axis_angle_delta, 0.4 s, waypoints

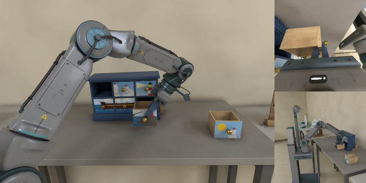R 532 -163 110, -17 57 -80, -96 -29 1, 9. Base. Camera -103 -377 416, 88 36 -30, 36 -93 -5

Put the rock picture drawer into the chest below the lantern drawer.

position: 1.1 -0.3 0.0; rotation: 0.04 -0.07 1.00 1.1; gripper: 0.0
base: 0.0 0.0 0.0
